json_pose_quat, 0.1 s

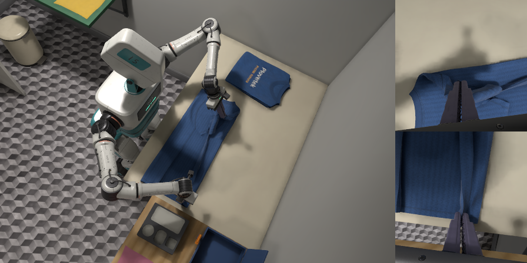R 510 -288 826, 0 0 -100, 100 1 0, 4. L 472 210 891, 44 0 -90, 0 -100 0, 3. Base. Camera 608 -597 2405, -12 39 -91, 87 49 9
{"right": {"position": [0.510, -0.288, 0.826], "rotation": [0.000, 0.705, 0.709, -0.002], "gripper": 0.004}, "left": {"position": [0.472, 0.210, 0.891], "rotation": [0.001, -0.975, 0.000, -0.224], "gripper": 0.003}, "base": [0.000, 0.000, 0.000]}

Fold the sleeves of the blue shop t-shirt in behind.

{"right": {"position": [0.505, -0.288, 0.822], "gripper": 0.000}, "left": {"position": [0.460, 0.210, 0.877], "rotation": [0.001, -0.976, 0.000, -0.216], "gripper": 0.000}}
